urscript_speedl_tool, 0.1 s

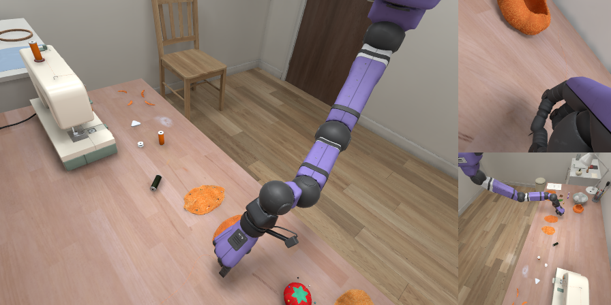R 74 665 298, -1 99 15, -75 9 -65, 0, tips 14 46 100, 22 51 100, 7 33 70, -8 28 65, -17 31 56. Base. Camera 688, 7 68 73, 99 -10 0

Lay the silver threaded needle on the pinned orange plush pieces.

speedl(in_tool([-0.047, -0.018, -0.007, -0.14, 0.01, -0.03]), a=5)
rq_move(255)
set_thumb([0.000, 0.000, 0.000])
set_index([0.000, 0.000, 0.000])
set_middle([0.000, 0.000, 0.000])
set_ring([0.000, 0.000, 0.000])
set_little([0.000, 0.000, 0.000])
set_base([0.000, 0.000, 0.00])
